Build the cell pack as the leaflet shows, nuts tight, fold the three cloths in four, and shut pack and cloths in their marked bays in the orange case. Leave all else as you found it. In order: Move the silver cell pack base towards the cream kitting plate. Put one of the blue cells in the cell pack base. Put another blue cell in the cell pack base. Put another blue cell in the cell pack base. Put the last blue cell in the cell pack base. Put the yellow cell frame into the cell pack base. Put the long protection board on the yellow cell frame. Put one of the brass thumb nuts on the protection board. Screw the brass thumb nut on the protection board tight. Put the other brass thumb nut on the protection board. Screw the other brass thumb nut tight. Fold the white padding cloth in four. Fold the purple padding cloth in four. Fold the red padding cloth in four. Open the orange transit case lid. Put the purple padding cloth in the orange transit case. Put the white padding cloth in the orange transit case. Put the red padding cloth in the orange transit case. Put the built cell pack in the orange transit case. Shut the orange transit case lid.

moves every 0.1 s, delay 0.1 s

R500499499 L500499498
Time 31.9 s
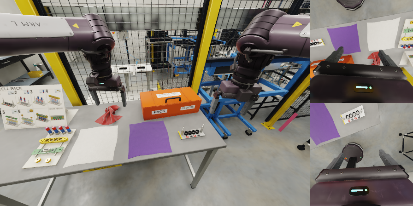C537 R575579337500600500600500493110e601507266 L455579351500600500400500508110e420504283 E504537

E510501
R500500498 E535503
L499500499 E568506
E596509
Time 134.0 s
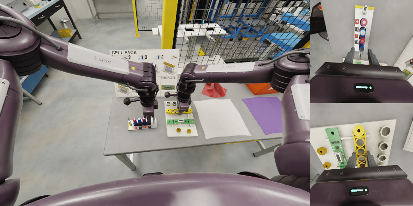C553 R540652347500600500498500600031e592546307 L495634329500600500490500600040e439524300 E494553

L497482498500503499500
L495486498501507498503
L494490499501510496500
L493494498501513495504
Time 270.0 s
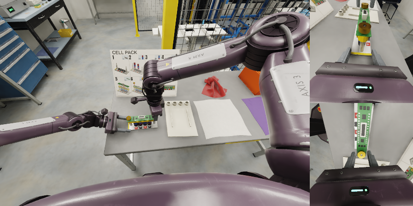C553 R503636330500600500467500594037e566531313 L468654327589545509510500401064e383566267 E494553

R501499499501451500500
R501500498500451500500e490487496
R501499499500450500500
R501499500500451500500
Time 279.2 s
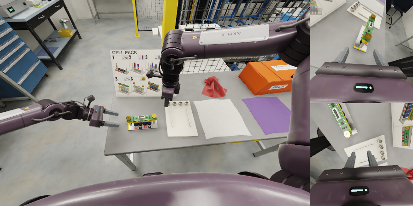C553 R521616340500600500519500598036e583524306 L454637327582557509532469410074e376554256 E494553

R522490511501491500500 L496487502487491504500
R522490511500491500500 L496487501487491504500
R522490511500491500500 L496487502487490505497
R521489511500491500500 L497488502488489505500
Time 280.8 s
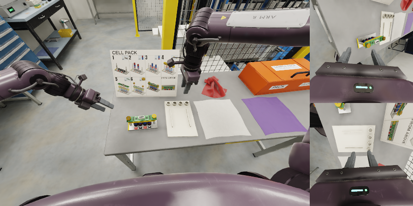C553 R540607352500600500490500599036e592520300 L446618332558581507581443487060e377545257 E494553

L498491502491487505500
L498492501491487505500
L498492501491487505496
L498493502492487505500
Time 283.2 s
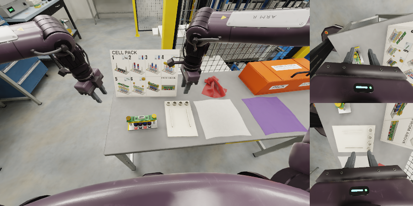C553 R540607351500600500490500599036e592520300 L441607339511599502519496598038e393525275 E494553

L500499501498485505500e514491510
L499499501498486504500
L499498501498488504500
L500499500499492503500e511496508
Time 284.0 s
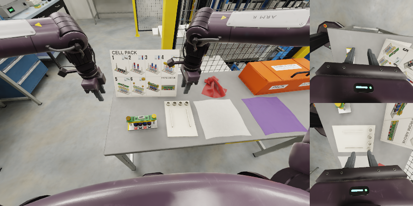C553 R540607351500600500490500599036e592520300 L440607341500600500489500599038e400520280 E494553

L500499499500500500497
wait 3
L500500498
R499500498
hold
hold
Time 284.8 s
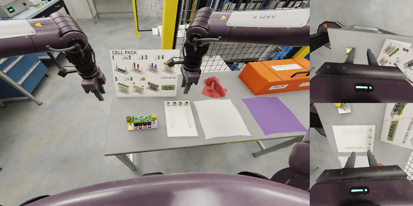C553 R540607351500600500490500599036e592520300 L440607341500600500490500599035e400520280 E494553

R500499499
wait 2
B500496500
B499488500
B498480500
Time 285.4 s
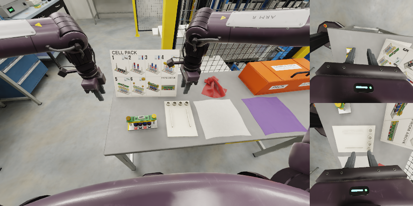C553 R540607351500600500490500599036e592520300 L440607341500600500490500599035e400520280 E494553

B498472500
B497465500
B497458501
B496452501
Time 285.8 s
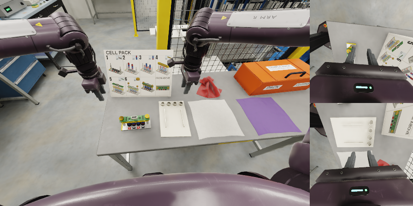C553 R541607351500600500490500599036e593520300 L441607341500600500490500599035e401520280 E494553

B496447501
B496444500
B495440500
B495437500
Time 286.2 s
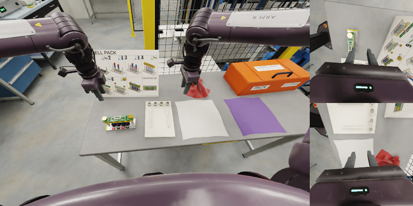C553 R540607351500600500490500599036e592520300 L440607341500600500490500599035e400520280 E494553

B495436501
B495437501
B495438501
B495440500
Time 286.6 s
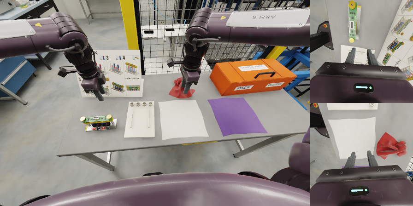C553 R540607351499600500490500599036e591520300 L440607341500600500490500599035e399520280 E494553

B496442500
B496446501
B496451501
B496457500
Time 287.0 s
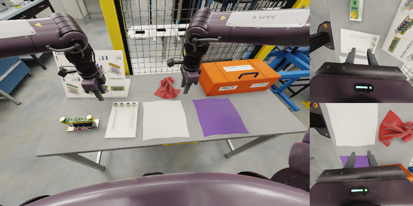C553 R540607351499600500490500599036e591520300 L440607341500600500490500599035e399520280 E494553

B497464500
B498471500
B499478500
B499486500
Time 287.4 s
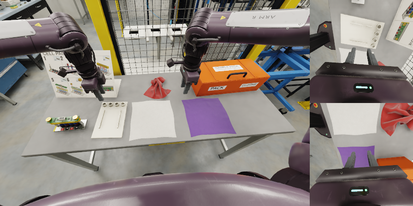C553 R539607351499600500490500599036e590520300 L440607341500600500490500599035e399520280 E494553

hold
hold
hold
hold
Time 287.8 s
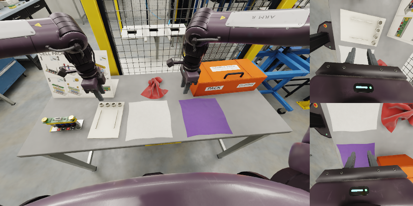C553 R539607351499600500490500599036e591520300 L440607341500600500490500599035e399520280 E494553

hold
hold
R500503500 L503502501
R496507502 L505506503
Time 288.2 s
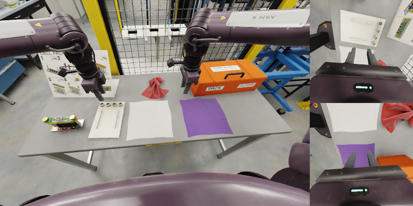C553 R540607351499600500490500599036e591520300 L440607341500600500490500599035e400520281 E494553

R492513505 L508511506
R489518507 L511516509
R487523509500501500500 L515521511500501500500
R486525510 L517522513
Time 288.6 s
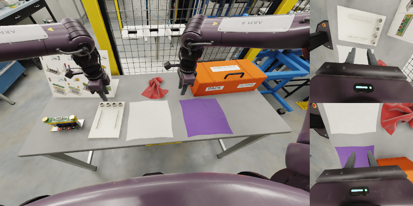C553 R537613354500600500490500599036e588522303 L444612344500600500490500599035e403523284 E494553

R486526510 L517523514
R486526509501501500500 L518523513
R485526509 L518523512501501500500
R485526510 L517523513
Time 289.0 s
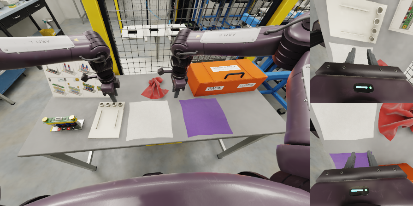C553 R530624359500600499491501600036e580529309 L451622350500600499490501600035e411528292 E494553

R486526510e474515510 L517523514
R486526510501501500500e474517509 L517523514500501500500
R486525509 L517523513
R488525508 L517522513
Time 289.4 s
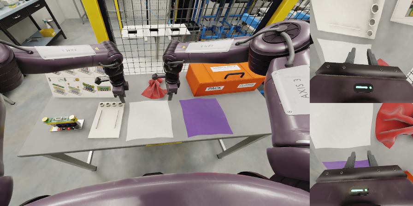C553 R524636364500600500492500600036e571536313 L459633357500600499492501600035e421535298 E494553

R492522506 L515522511501501500500
R495520503 L513521509
R497518501 L509520506e521514506
R499517499 L505518503
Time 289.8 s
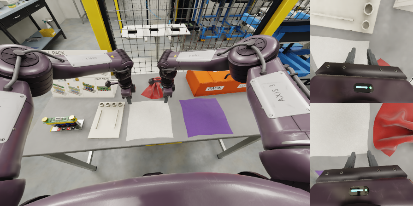C553 R520648367500600500493500600036e563545315 L466644363500600500493500600035e432544303 E494553

R500514498 L502516501
R501511498 L501516499
R500508499 L500514498
R500506499 L499511498
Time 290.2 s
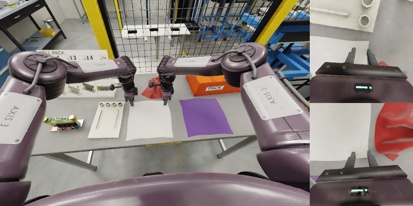C553 R520654367500600500493500600036e562548315 L467652364500600500493500600035e435548304 E494553

R500504498 L499507499
R500503498e497510501 L500505499
R500502498 L500504498e504511502
R501501499 L500503498e503511500
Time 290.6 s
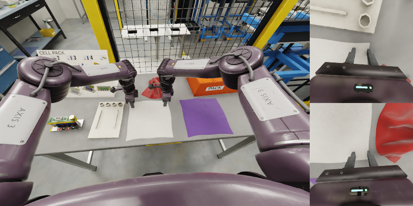C553 R519656367500600500492500600036e562550315 L467655364500600500493500600035e436550304 E494553

R501501499 L499502498e503508500
L499501498
hold
hold
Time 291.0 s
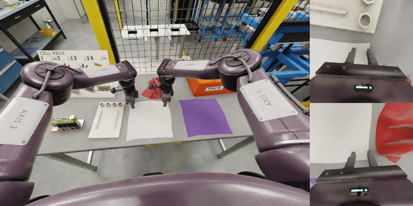C553 R519657367500600500493500600036e562551316 L467657364500600500493500600035e435553304 E494553

R501501498500501500495 L499501498500500500496
hold
hold
hold
hold
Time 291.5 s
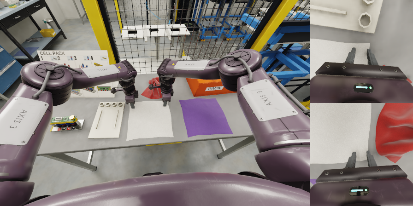C553 R519657367500600500493500600031e562551316 L467656364500600500493500600035e435553304 E494553

hold
R501501499500500500496 L499501498500500500496
hold
hold
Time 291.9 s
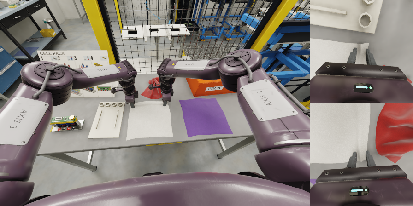C553 R519657367499600500493500600027e562551316 L467656364500600500493500600027e435553304 E494553

hold
R500501498500500499496 L499501499500500501496
hold
L499501498
hold
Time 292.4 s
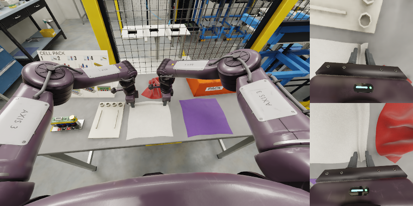C553 R519657367500600500493500600023e561551316 L467656364500600500493500600023e435553304 E494553

R501501498500500500496 L499501498500500500496
hold
hold
hold
R501501499499500500495 L499501498499500500495
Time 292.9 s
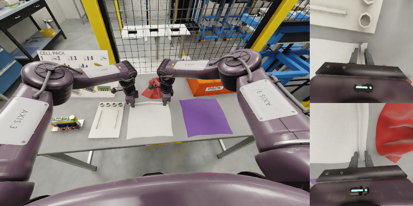C553 R519657367500600501493499600020e562551316 L467656364500600501493499600019e435553304 E494553

hold
R501501498500500500500 L499501498500500500500
hold
R501501498500500500497 L499501498500500500496
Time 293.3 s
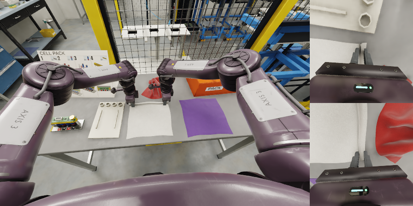C553 R519657367500600500493500600015e562551316 L467656364500600500493500600015e435553304 E494553

hold
hold
hold
R501501498500500500494 L499501498500500500495
R501501498500500500494 L499501498500500500495
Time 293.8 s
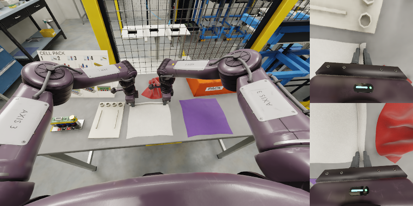C553 R519657367500600500493500600012e562551316 L467656364500600500493500600011e435553304 E494553

hold
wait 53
R501499498 L499499498
R501497497501500500500 L500497497501500500500
R501493495503500500500 L500493495503500501500
